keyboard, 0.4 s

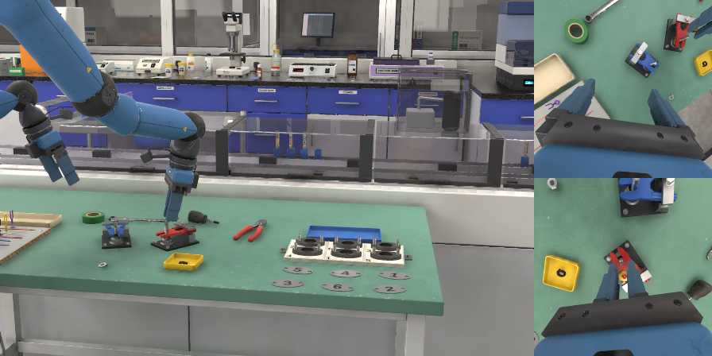R -236 490 1737, -23 97 -1, -30 -6 95, 19. L -504 403 1764, 35 92 17, 62 -10 -78, 94. Camera 572, 0 22 97, 100 -1 0

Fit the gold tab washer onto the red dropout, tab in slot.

R> a12 r1 s4 x8
